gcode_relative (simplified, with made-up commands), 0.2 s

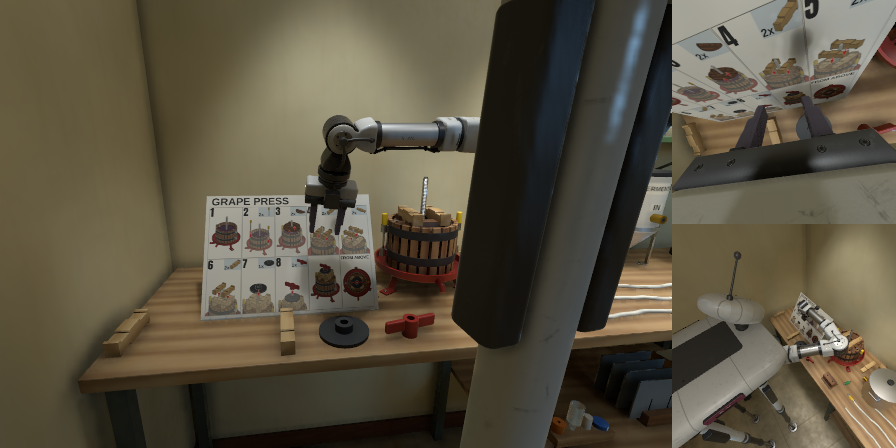R 671 146 206, 32 6 -94, -15 -98 -11, 49. Base. Camera -17 314 407, 93 -26 -26, -27 -96 1

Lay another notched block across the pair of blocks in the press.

G91 G1 X-8.1 Y52.1 Z-17.1 A1.8 B-0.1 C-0.2 S49.3
